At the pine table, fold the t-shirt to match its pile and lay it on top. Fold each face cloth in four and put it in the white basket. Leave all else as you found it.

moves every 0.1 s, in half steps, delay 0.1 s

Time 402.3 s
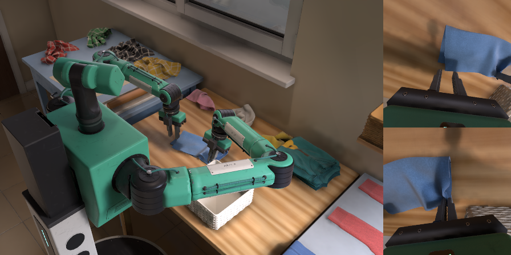C538 R522774538479597490577510437004e568707458 L482764563504600497586495449027e402702618

L506520482501496502500
L501512492
hold
L499500498
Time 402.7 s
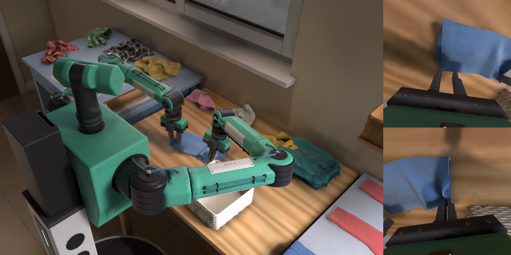C538 R523774538479597490577510437004e568706459 L483768561503600498587496451027e408704617

hold
L499498498
hold
hold
L498498501
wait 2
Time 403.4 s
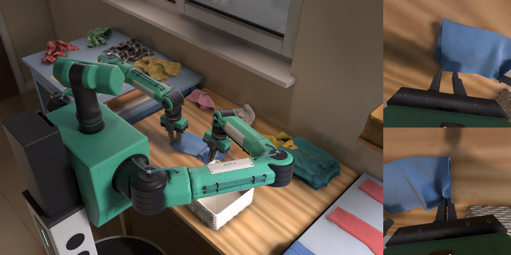C538 R523774538479597490577510437004e568706459 L483768561503600498587496451027e407704617

hold
L499502498
L499508498
L497516497
L496522498
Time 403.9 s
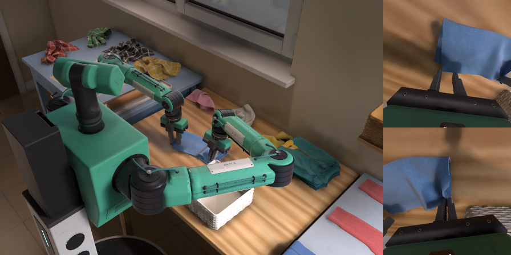C538 R523774538479597490577510437004e568706459 L483770561503600498587496451027e407705617

L496524498
L497524500
L499524498
L497524497
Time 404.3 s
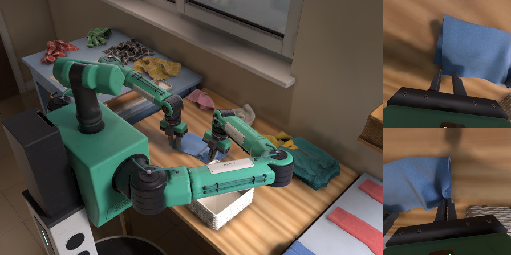C538 R523774538479597490577510437004e568706459 L483775561503600498587496451027e407708616

L496518498
L496512498
L497508500
hold
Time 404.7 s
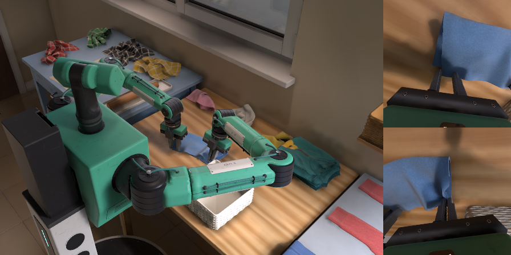C538 R523774538479597490577510437004e568706459 L483778561504600498587496451027e407710616

hold
L497508500500498503490
L497508500500498503490
L497506500501500502490
L497508500500500500491
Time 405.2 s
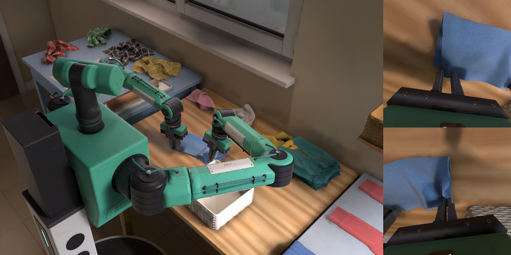C538 R523774538479597490577510437004e568706459 L483778561503600498588496452018e407710616

L496508498498500501495
hold
hold
hold
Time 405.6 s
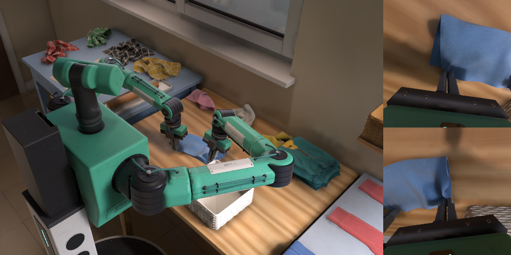C538 R523774538479597490577510437004e568706459 L483778561504600498587496452004e407710616

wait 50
R499496498 L496500501
R500492500 L496492501500502500500
R500488500 L497484500497504497500
R500486500 L498476501496506495500
R500486500 L498474504498504494500e487484503
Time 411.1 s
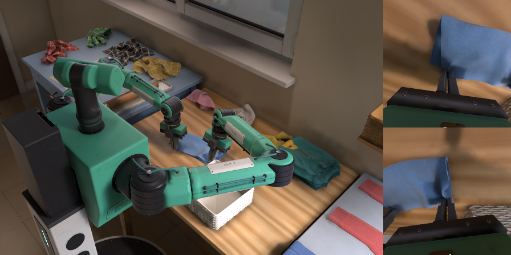C538 R523773538479597490577510437004e568705458 L483776561505600497587495450004e406709617

R500490500 L498478504498504494500
R499494498 L499486506495506494500
R499494498 L500490510495510494500
L498492517497510493500
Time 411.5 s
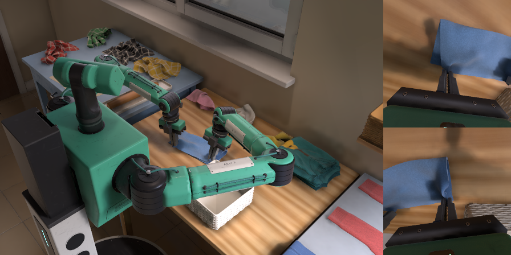C538 R523771538479597490577510437004e568704458 L483772562509599494584490447004e402707618

R499496498 L498494520497510493500
L498496520495508494500
R500498497 L499498514496506495500
L499498508
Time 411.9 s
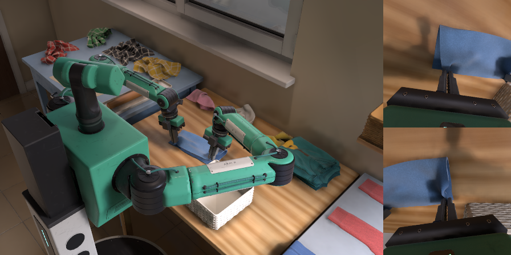C538 R523770538479597490577510437004e568704458 L482771566513599491580484442004e396707618

hold
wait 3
L499500498
hold
L499500496
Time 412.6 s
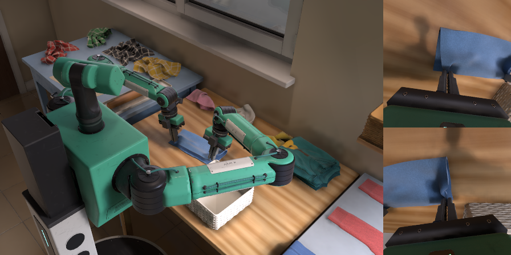C538 R523770538479597490577510437004e568704458 L482771567514598490579483441004e394708618

hold
L499500498500502500500
hold
hold
